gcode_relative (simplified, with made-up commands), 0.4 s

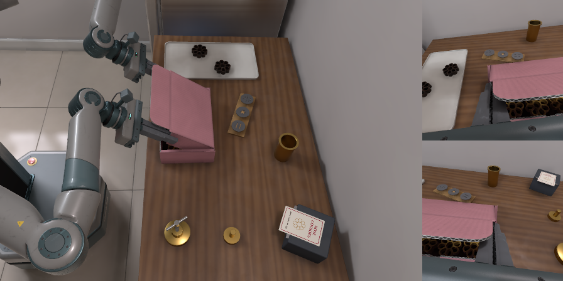R 658 -114 133, 80 0 -60, -2 -100 -3, 2. L 658 118 131, 80 1 -60, 3 -100 3, 2. Base. Camera 695 -633 949, 8 53 -85, 100 -5 6

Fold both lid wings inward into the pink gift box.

T1 G91 G1 X-0.2 Y-0.3 Z-0.6 A-0.1 B-0.3 C0.1 S3.9
T2 G91 G1 X0.0 Y-0.1 Z-1.5 A0.0 B0.0 C0.0 S4.1
